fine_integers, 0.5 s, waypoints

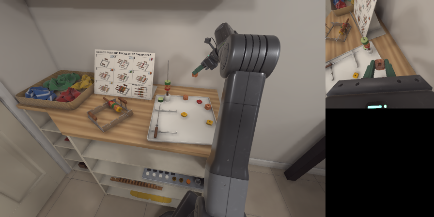R 601 391 334, -12 66 -74, 98 18 0, 28. Base. Head 40 39. Camera -102 56 673, 60 49 -63, 64 -77 0
60083,39075,33369,-16083,-19288,-6180,2757,0,0,0,6906,6812

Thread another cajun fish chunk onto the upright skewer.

53144,48079,43899,-16317,-19106,-6281,1801,-2,3,-3,6894,6813
